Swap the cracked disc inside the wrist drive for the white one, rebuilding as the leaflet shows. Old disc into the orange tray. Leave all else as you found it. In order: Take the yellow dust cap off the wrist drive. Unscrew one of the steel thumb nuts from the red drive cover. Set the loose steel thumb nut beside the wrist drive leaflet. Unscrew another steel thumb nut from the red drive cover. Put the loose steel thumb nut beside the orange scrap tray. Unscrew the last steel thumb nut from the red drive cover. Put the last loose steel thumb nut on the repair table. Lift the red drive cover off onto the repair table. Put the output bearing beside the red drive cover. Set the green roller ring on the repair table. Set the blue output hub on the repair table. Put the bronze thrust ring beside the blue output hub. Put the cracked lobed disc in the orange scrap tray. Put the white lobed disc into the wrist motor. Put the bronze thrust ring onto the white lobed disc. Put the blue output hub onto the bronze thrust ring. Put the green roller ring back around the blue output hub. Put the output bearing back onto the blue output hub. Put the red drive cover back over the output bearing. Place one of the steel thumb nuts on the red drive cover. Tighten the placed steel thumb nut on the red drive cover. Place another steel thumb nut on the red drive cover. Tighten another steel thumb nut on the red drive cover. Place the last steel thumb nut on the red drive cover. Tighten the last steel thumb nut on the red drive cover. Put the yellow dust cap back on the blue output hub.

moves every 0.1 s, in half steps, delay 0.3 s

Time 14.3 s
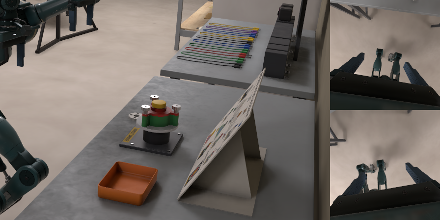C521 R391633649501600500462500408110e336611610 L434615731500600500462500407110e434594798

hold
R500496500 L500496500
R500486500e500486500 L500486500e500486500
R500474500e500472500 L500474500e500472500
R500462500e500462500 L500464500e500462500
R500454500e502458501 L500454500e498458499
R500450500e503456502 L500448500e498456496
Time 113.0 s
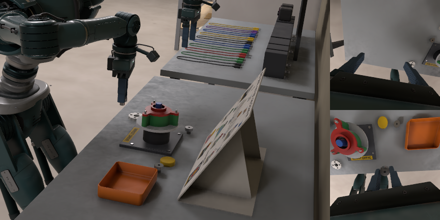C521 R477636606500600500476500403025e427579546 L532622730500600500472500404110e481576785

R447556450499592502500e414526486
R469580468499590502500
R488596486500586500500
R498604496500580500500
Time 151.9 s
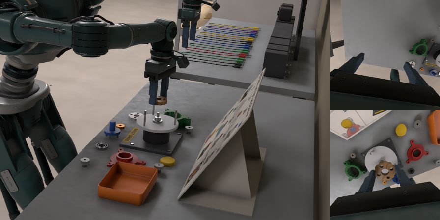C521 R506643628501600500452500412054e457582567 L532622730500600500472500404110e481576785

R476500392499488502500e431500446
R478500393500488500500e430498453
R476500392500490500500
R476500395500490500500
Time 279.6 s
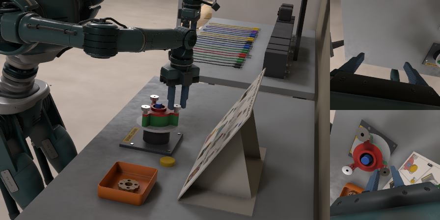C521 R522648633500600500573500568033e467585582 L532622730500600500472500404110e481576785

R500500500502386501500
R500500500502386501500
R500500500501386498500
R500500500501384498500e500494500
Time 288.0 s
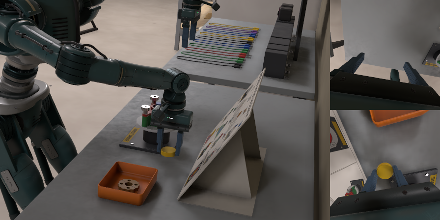C521 R517666601500600500403500526043e454595563 L532622730500600500472500404110e481576785

R493410524500492500500
R491438537500460500500
R488466548502424501500
R487486560502408501500
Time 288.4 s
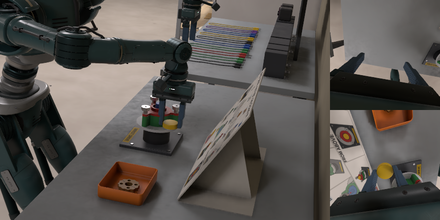C521 R517645604500600500403500524043e453584563 L532622730500600500472500404110e481576785

R484498567500406500500
R481504572500406500500
R483506572500408500500
R485508570503410500500
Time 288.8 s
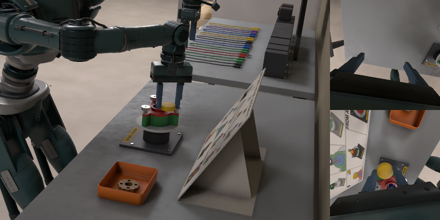C521 R513640617500600500408500461043e457583567 L532622730500600500472500404110e481576785

R483506566503416500500
R486504554500432500500e517498524
R491504537500452500500e515492523
R496502519500476500500e506498509
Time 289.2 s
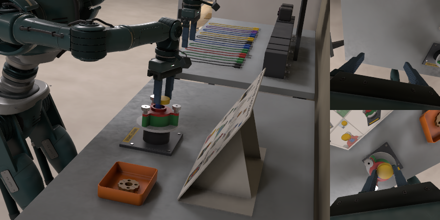C521 R510642632500600500453500412043e462585573 L532622730500600500472500404110e481576785

hold
hold
R500500500500500500500
R500502500
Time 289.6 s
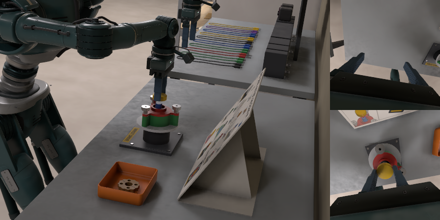C521 R508642637500600500474500403043e464584576 L532622730500600500472500404110e481576785

R500514500
R500526500
R500526500
R500524500
R500522500
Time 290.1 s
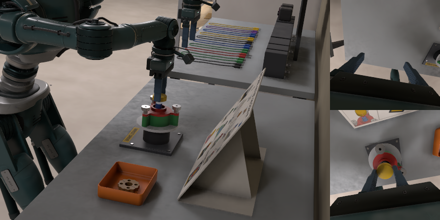C521 R508644637500600500474500403043e464586576 L532622730500600500472500404110e481576785

R500520500
R500520500
hold
hold
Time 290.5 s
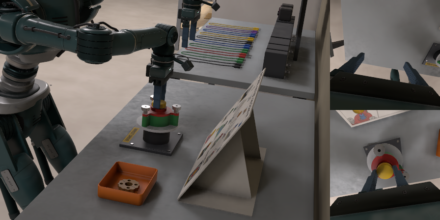C521 R508648637500600500474500403043e464587576 L532622730500600500472500404110e481576785

hold
R500514500
R500506500
R500500500
R500496500
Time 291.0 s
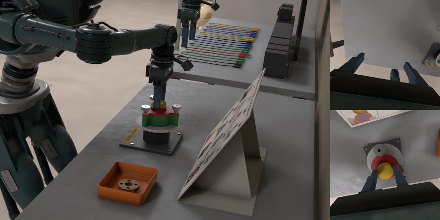C521 R508648637501600500474500403043e464587576 L532622730500600500472500404110e481576785

R500494500
hold
hold
hold
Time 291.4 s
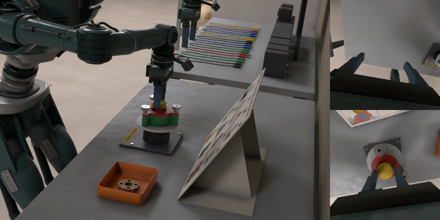C521 R508647637500600500474500403043e464587576 L532622730500600500472500404110e481576785

R500498500500500500515
R500498500500500500513
hold
hold
R500492500
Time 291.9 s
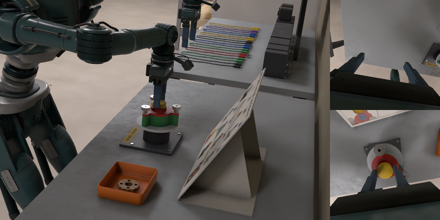C521 R508647637500600500474500403054e464587576 L532622730500600500472500404110e481576785

R500474500
R495454494500500500524
R486436485
R472434468
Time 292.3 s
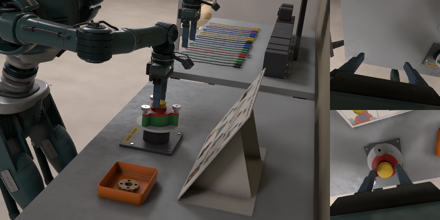C521 R508644637500600500474500403056e464585576 L532622730500600500472500404110e481576785

R453450449
R442464437
R438468432
R438470432e431486439
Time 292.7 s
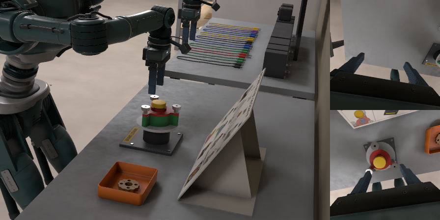C521 R502632630501600500474500403080e458580569 L532622730500600500472500404110e481576785

R437470430e426486442
R438472432
R442474437
R453478449
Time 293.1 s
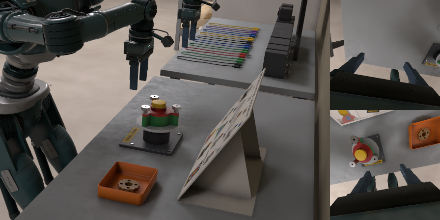C521 R489625615501600500474500404080e443577555 L532622730499600500472500404110e481576785

R466484461
R482490477
R491496491
R498500499
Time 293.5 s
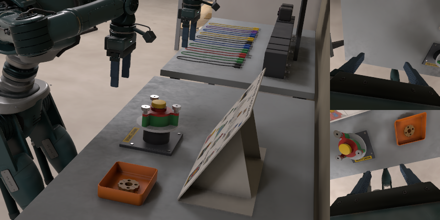C521 R478620604501600500474500404080e429577547 L532622730500600500472500404110e481576785

hold
hold
hold
hold
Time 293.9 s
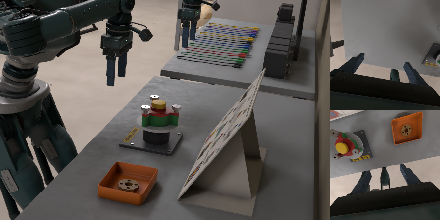C521 R477619603500600500474500403080e428577547 L532622730500600500472500404110e481576785

hold
hold
hold
hold
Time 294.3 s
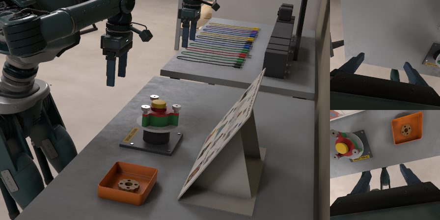C521 R477619602500600500474500404080e428577547 L532622730500600500472500404110e481576785

hold
hold
hold
hold
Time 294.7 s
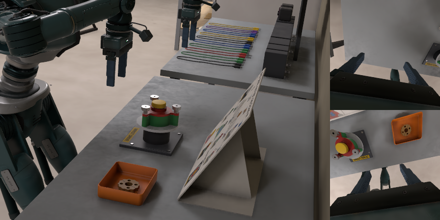C521 R477619602500600500474500404080e428577547 L532622730500600500472500404110e481576785

done
